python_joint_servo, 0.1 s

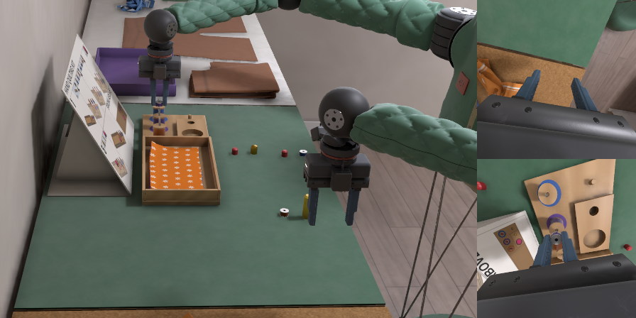R joints 94 53 -96 90 92 -86 -47, 855 -386 97, 0 0 -100, -99 12 0, 19. L joints 100 73 -92 118 -85 94 -52, 649 429 182, 0 0 -100, -99 11 0, 59. Torso joints 571. Camera 1134 1622 891, -22 -88 -43, -97 22 6
right.servo_j([1.637, 0.928, -1.681, 1.570, 1.606, -1.506, -0.815])
right.gripper.move(0.019)
left.servo_j([1.737, 1.282, -1.610, 2.053, -1.478, 1.646, -0.910])
left.gripper.move(0.059)
torso.move(0.571)

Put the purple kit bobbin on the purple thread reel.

right.servo_j([1.634, 0.927, -1.682, 1.570, 1.604, -1.503, -0.813])
right.gripper.move(0.013)
